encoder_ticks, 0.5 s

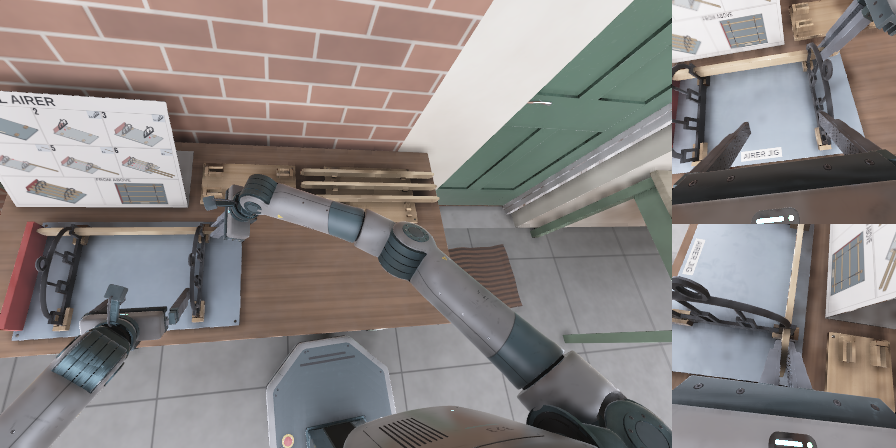R joints 65 -20 -77 50 -112 63 -22, 598 362 903, 3 48 -88, 100 -6 0, 11. L joints 101 101 -124 135 -129 52 42, 427 491 961, 50 -3 -87, -7 -100 0, 128. Torso joints 794. Base. Camera 279 232 1755, 34 -22 -92, -14 -97 18
2784,1821,1171,2614,775,2765,1798,11,3201,3202,636,3586,583,2635,2528,128,794,0,0,2048

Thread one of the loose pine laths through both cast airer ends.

2784,1816,1172,2604,776,2759,1794,0,3201,3202,636,3583,585,2632,2525,128,794,0,0,2048
